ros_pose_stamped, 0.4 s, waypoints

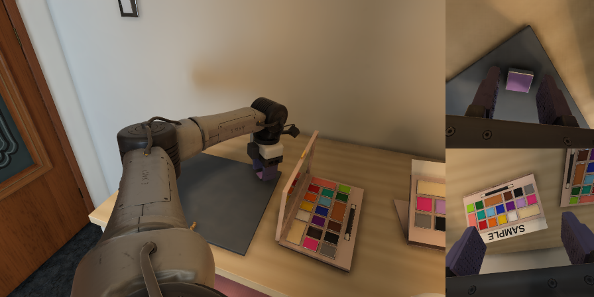R 515 -51 1088, 0 0 -100, 0 100 0, 94. L 623 343 813, 0 0 -100, -71 -71 0, 47. Base. Camera 11 182 1290, 76 36 -54, 41 -91 -3
right_pose: {position: {x: 0.5153, y: -0.0515, z: 1.0877}, orientation: {x: 0.000, y: -1.000, z: 0.000, w: 0.000}}
right_gripper: {position: 0.0940}
left_pose: {position: {x: 0.6230, y: 0.3433, z: 0.8130}, orientation: {x: -0.924, y: 0.382, z: 0.000, w: 0.001}}
left_gripper: {position: 0.0470}
base: {forward: 0.0000, left: 0.0000, turn_left: 0.000}

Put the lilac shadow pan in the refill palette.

right_pose: {position: {x: 0.5153, y: -0.0514, z: 1.0878}, orientation: {x: 0.000, y: -1.000, z: 0.000, w: 0.000}}
left_pose: {position: {x: 0.6230, y: 0.3433, z: 0.8050}, orientation: {x: -0.924, y: 0.382, z: 0.000, w: 0.001}}
left_gripper: {position: 0.0070}
base: {forward: -0.0004, left: -0.0001, turn_left: 0.000}
